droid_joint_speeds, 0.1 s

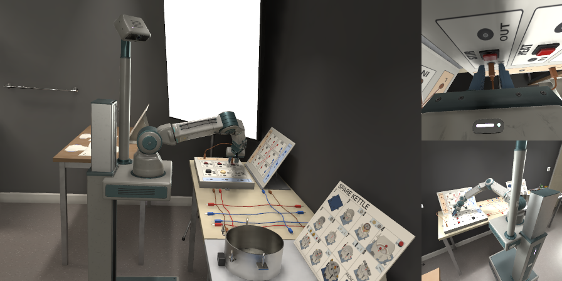R joints -5 73 55 80 -29 23 -46, 549 504 60, -2 68 -73, -100 -2 1, 27. Torso joints 561. Base. Camera 170 -1601 683, 11 97 -23, 99 -9 7

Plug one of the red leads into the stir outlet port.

[0.06, -0.06, 0.03, 0.07, 0.02, 0.02, 0.00, 0.76, 0.000, 0.000, 0.000, 0.00]
